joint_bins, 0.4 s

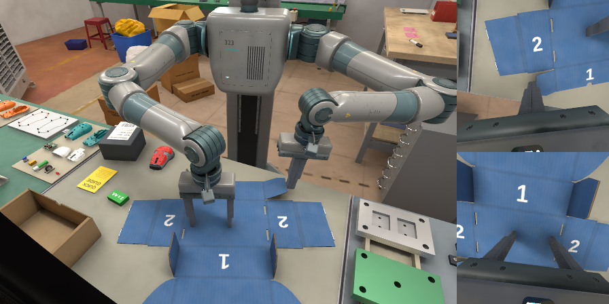R joints 87 10 -92 73 -92 87 -127, 680 5 15, 0 0 -100, 17 -98 0, 89. L joints 81 48 -81 119 88 -90 80, 524 210 46, 1 -9 -100, 17 -98 9, 0. Torso joints 602. Base. Camera 1077 146 595, -76 -17 -63, -21 98 -1

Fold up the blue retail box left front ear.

128 128 128 128 128 128 128 178 126 119 134 126 130 139 120 10 128 128 128 128
